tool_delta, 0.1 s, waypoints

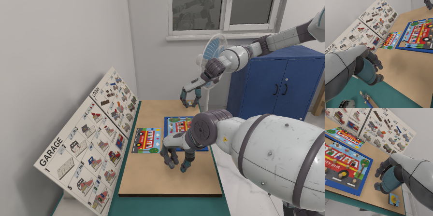R 146 565 1019, -4 100 -1, -99 -4 12, 18, tips 22 39 153, 34 77 154, 9 77 154. L 39 507 489, 0 100 0, 78 0 -63, 18, tips 21 -39 154, 34 -77 155, 9 -77 154. Base. Camera 1451, -2 50 87, 100 3 0

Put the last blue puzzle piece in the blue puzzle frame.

R413488503501496546500t500499500m500500500 L500500500500500501501t500500500i500499500m500500500 B500500500
